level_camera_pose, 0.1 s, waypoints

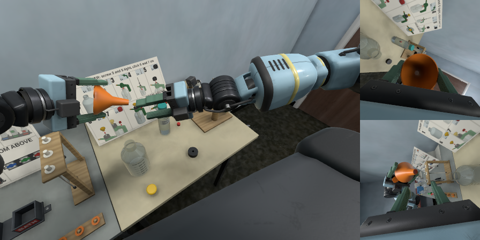R -92 295 309, -97 24 -2, 22 94 25, 55. L -213 271 324, 50 49 72, 21 -87 44, 79. Base. Head -24 47. Camera 1385, 0 74 68, 100 0 0
R477574327403524498522594525055 L447568331550549572521413544079 B500500500 E500500

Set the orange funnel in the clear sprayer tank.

R482581327405532496523576561055 L449569336544565562554426539075 B500501500 E504500
